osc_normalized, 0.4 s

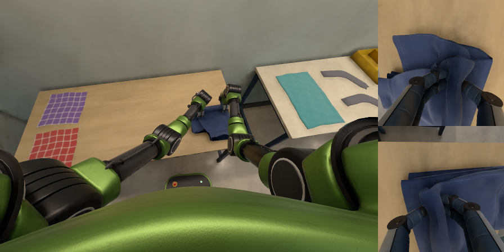R 607 -296 883, -22 -2 -97, -97 -10 23, 6, tips 0 -18 143, 12 5 146, -12 6 146. L 568 -120 884, -22 -2 -97, 97 10 -22, 7, tips 0 31 144, 12 6 144, -12 7 143. Base. Camera 93 -6 1741, 42 -3 -91, -8 -100 0

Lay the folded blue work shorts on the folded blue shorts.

[0.016, 0.005, 0.005, 0.000, 0.000, 0.000, 1.00, 0.000, 0.000, 0.000, 0.000, 0.000, 0.000, 0.000, 0.000, 0.000, 0.017, -0.003, 0.007, 0.000, 0.000, 0.000, 1.00, 0.000, 0.000, 0.000, 0.000, 0.000, 0.000, 0.000, 0.000, 0.000, 0.000, 0.000, 0.000]
